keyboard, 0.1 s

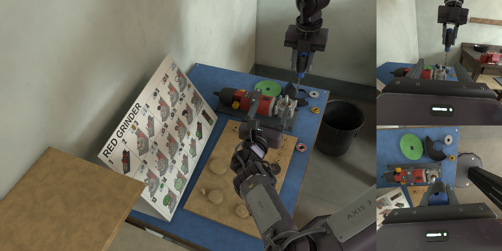R 264 677 794, -2 100 -6, 92 -1 -39, 33. L 155 706 658, 43 -1 90, 90 0 -43, 75. Base. Camera 898, -9 75 66, 99 12 0

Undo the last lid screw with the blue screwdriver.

R> q13 x32
